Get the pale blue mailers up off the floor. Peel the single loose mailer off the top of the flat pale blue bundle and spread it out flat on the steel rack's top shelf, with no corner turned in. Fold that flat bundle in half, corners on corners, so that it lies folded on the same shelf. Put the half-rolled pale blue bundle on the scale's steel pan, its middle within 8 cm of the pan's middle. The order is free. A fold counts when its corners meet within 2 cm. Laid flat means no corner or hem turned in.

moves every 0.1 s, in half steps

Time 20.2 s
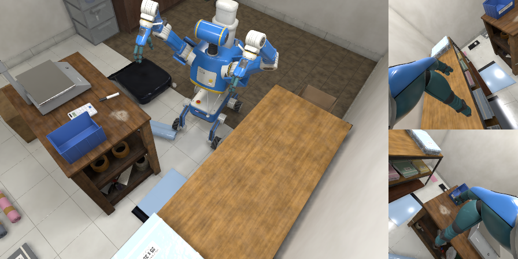C556 R438715513500600500451500413096t515488623i521606624m504606625e453730587 L555723469500600500549500587096t515512623i521394624m504394625e609734527

R500498503 L500496503
B498496497
B491487490
B482474482
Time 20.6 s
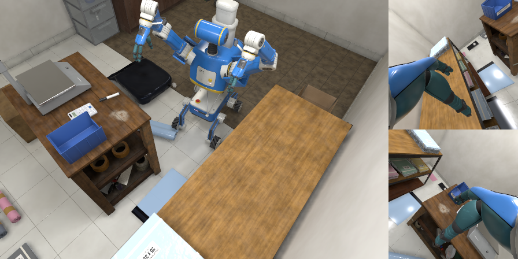C556 R436716517499600501449501414096t515488623i521606624m504606625e451730590 L552724470499600501551499586096t515512623i521394624m504394625e607734528

B474462473
B469454467
B467451465
L500498503 B467452465
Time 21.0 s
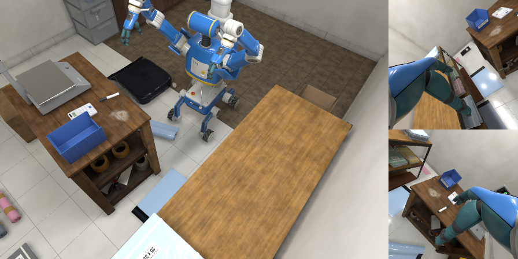C556 R415716550500600500441500419096t515488623i521606624m504606625e440730618 L526722493500600500559500581096t515512623i521394624m504394625e589734542

B470457468
B476466474
B485478483
hold
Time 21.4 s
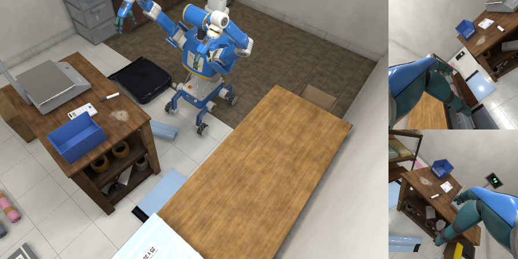C556 R405715573500600500436500423096t515488623i521606624m504606625e433730641 L512722509501600500564500577096t515512623i521394624m504394625e577734554

hold
hold
hold
hold
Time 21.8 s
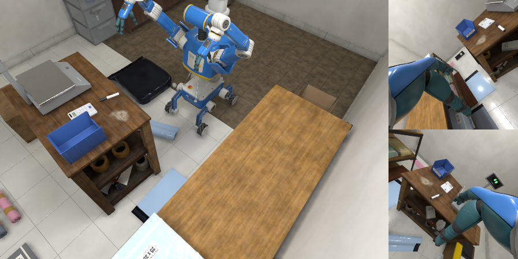C556 R406715571500600501436500423096t515488623i521606624m504606625e434730641 L514723506500600501564500577096t515512623i521394624m504394625e577735554

hold
hold
hold
hold
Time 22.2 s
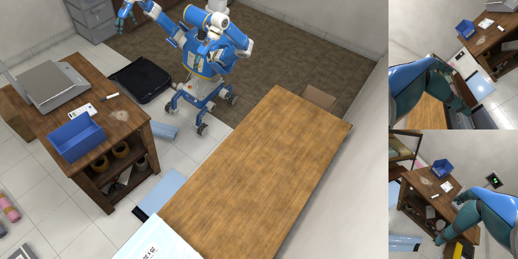C556 R406715571500600500436500423096t515488623i521606624m504606625e433730641 L513723507500600500564500577096t515512623i521394624m504394625e576734555

hold
hold
R500500503 L500498503
R500510503e500512497 L500508503e499512499
R500526503e500530497 L500526503e497528500
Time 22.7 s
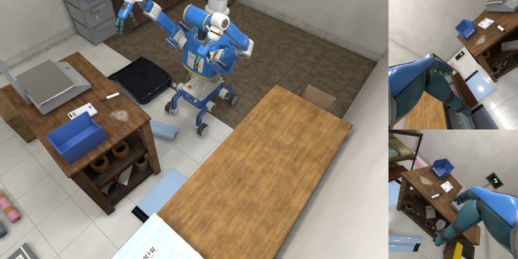C556 R406717571500600500436500423096t515488623i521606624m504606625e433730642 L513724507500600500564500577096t515512623i521394624m504394625e576735555

R500542503e496544501 L500542503e501544499
R500552503e488548508 L500550503e506550497
R501550504e488548508 L500548503e503550497
R501540504e503546497 L500540503e497544500
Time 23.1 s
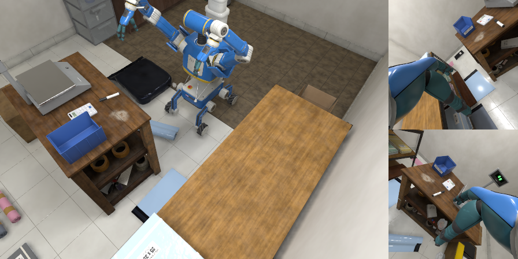C556 R406727571500600500436500423096t515488623i521606624m504606625e431740643 L513734507500600500564500577096t515512623i521394624m504394625e577744554

R500524503e519534485 L500524503e489530502
R501508501e516516488 L501508501
Re506504495
hold
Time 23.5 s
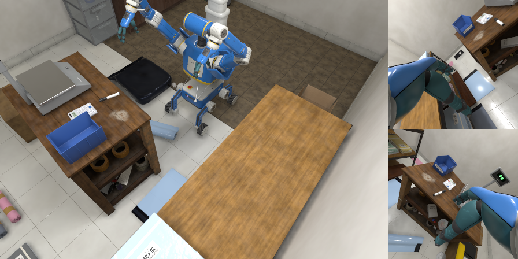C556 R406729571500600500436500423096t515488623i521606624m504606625e434744641 L513736507500600500564500577096t515512623i521394624m504394625e576748555

hold
hold
hold
R501498501499500499500
R502498496494500497500
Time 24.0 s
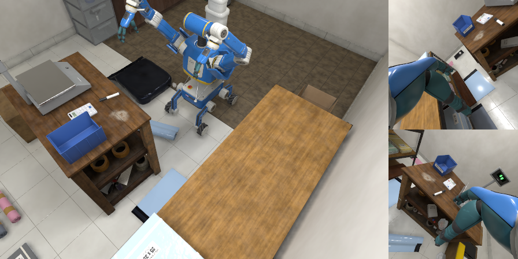C556 R406729571500600500436500423096t515488623i521606624m504606625e433744641 L513737507500600500564500577096t515512623i521394624m504394625e576748555

R503500483489500494500
R505502473485500490500
R511502465481500485500
R516500455475500479500
